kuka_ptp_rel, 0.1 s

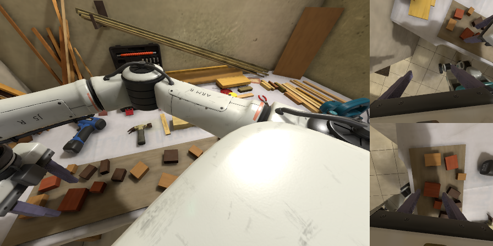R joints 92 -7 -89 69 -88 91 31, 443 104 72, -1 -1 -100, 71 -70 0, 72. L joints 117 74 -85 120 113 -112 51, 330 330 225, 0 0 -100, 0 -100 0, 128. Torso joints 361. Base. Camera 125 -59 462, 48 -51 -71, -73 -68 0

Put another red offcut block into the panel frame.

R: PTP_REL {A1 -0.10, A2 -0.12, A3 -0.09, A4 0.03, A5 -0.07, A6 -0.09, A7 0.15}
L: PTP_REL {A1 -0.01, A2 0.06, A3 0.00, A4 0.00, A5 -0.01, A6 0.00, A7 -0.05}
